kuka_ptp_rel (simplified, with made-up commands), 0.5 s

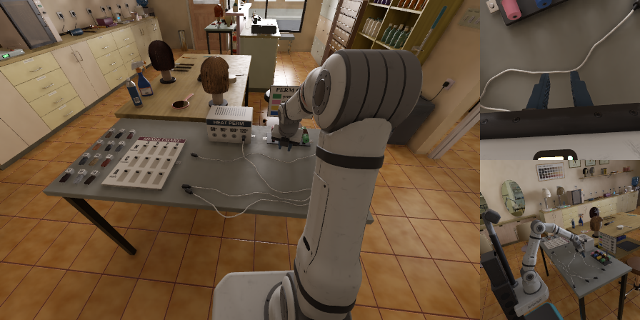R joints 4 20 109 -13 32 29, 614 -68 95, 32 -14 -94, -40 -92 0, 29. Torso joints 353. Base. Camera 6 147 609, 72 -2 -69, -3 -100 0

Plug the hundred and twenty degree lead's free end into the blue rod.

PTP_REL {A1 12.41, A2 -0.72, A3 3.43, A4 1.35, A5 -3.55, A6 -4.59}
